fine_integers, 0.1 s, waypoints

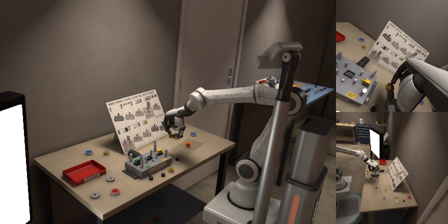R 504 0 131, 7 -3 -100, 98 -18 7, 12, tips 24 42 156, 25 86 157, 9 64 89, -15 61 80, -31 59 73. Base. Camera -326 1218 794, 55 -77 -34, -80 -60 6
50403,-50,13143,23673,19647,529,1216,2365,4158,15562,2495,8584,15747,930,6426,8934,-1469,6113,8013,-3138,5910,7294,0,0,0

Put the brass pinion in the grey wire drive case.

50316,5457,12609,23530,20043,687,0,2489,5524,15038,2708,7271,15107,930,6428,8923,-1445,6105,8045,-3080,5904,7298,29,-54,0
